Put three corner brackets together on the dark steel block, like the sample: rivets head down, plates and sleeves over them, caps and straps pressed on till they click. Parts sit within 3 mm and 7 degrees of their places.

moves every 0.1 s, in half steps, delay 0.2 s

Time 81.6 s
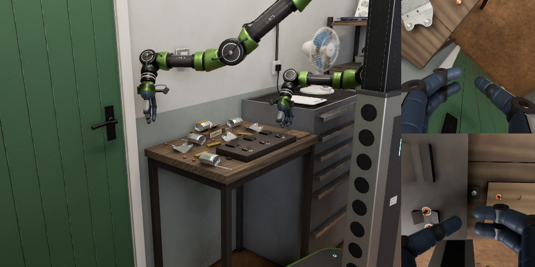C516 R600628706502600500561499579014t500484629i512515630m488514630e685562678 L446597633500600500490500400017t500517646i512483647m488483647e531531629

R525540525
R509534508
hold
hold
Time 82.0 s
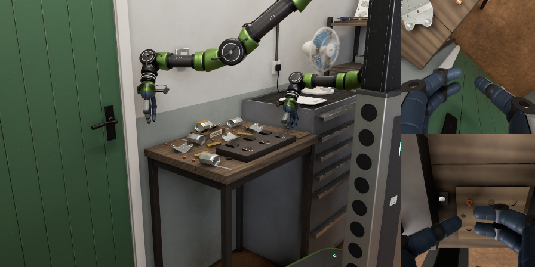C516 R606634712500600500563500578014t500484629i512515630m488514630e686562677 L446597633500600500490500400017t500517646i512483647m488483647e531531629

R503500499
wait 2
R503510499
R503522502501500503500
R502528501
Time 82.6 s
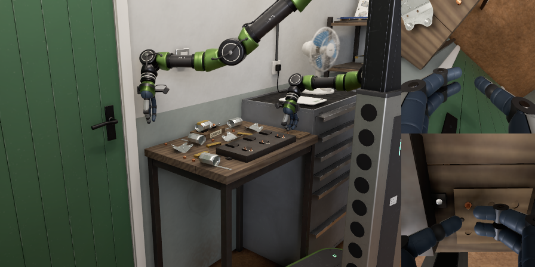C516 R606635712501600500563500578014t500484629i512515630m488514630e686562677 L446597633500600500490500400017t500517646i512483647m488483647e531531629

R502526501
R502518501
R503512499
R503506499
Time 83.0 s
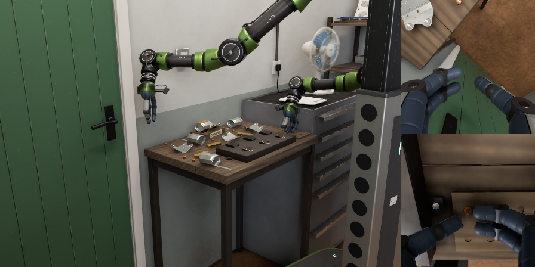C516 R605639712500600500563500578014t500484629i512515630m488514630e686562678 L446597633500600500490500400017t500517646i512483647m488483647e531531629

hold
hold
R503502499t500504500i500496500m500496500
R503504499t500505500i500495500m500495500
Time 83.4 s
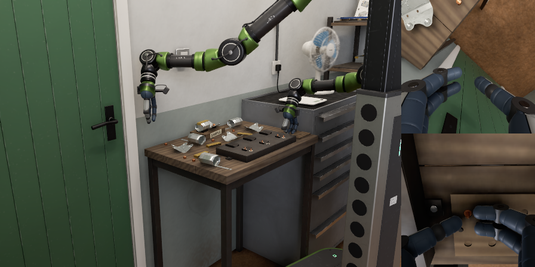C516 R605640712499600500563500578013t500484629i512515630m488514630e685562678 L446597633500600500490500400017t500517646i512483647m488483647e531531629

R504504500501500498500m500495500
Rt500504501i500495500m500495500
Rt500504501i500495500m500495500
Rt500504501i500495500m500495500
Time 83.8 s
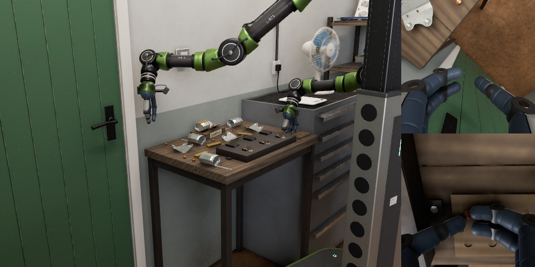C516 R605640712500600500563500578003t500489628i512510630m488509631e685562678 L446597633500600500490500400017t500517646i512483647m488483647e531531629

Rt500504501i500496500
Rt500500499i500499499m500500499
Rt500500499i500498498m500500499
hold
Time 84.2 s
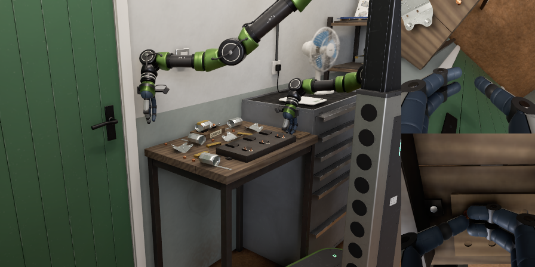C516 R605640712500600501563500578000t500492629i512508632m488505630e685562678 L446597633500600500490500400017t500517646i512483647m488483647e531531629

Rt500502500i500497499m500498500
R503502499
R503500499
hold
R503498499
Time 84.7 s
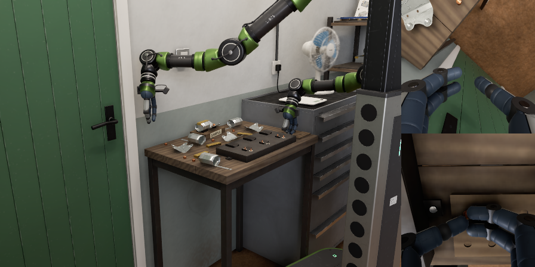C516 R605640713500600501563499578000t500492629i512507631m488504630e685562678 L446597633500600500490500400017t500517646i512483647m488483647e531531629

R503496499
R503494499
R503494499
R503494499
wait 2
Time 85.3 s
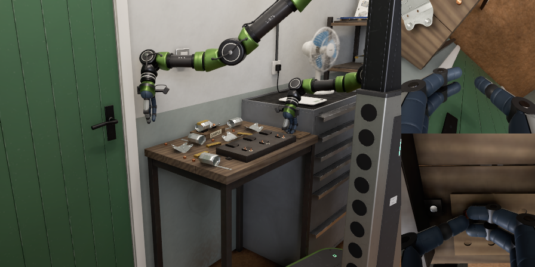C516 R606640713500600501563499578000t500492629i512507631m488504630e685562678 L446597633500600500490500400017t500517646i512483647m488483647e531531629

hold
R503492499
R503482499
R501462498
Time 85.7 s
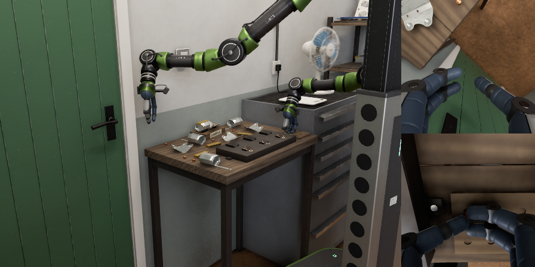C516 R606639713500600501563499578000t500492629i512507631m488504630e686562678 L446597633500600500490500400017t500517646i512483647m488483647e531531629

R498448492
R478448463503500499500
R458460427504500498500
R438476396506500499500
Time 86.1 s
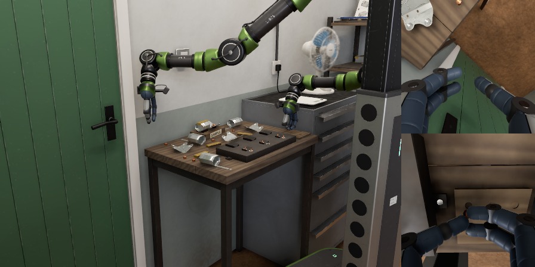C516 R604632711500600501563499578000t500492629i512507631m488504630e687562677 L446597633500600500490500400017t500517646i512483647m488483647e531531629

R426486376506500499500
R420492368506500499500
R419496365506500499500
R421498369506500499500
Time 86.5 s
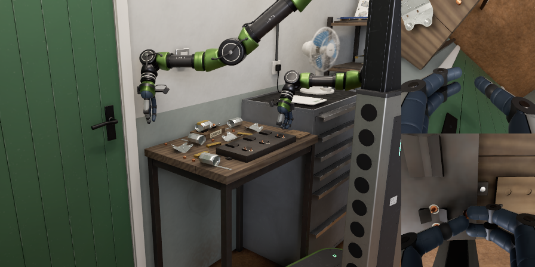C516 R592629692502600505563495578000t500492629i512507631m488504630e684562677 L446597633500600500490500400017t500517646i512483647m488483647e531531629

R424500373506500499500
R431502384504500500500
R440504399504500500500
R458516427
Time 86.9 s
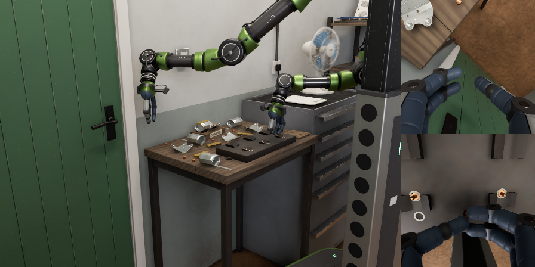C516 R579629670504600509562491578000t500492629i512507631m488504630e674561675 L446597633500600500490500400017t500517646i512483647m488483647e531531629

R473526453502500501500
R489524477
hold
hold
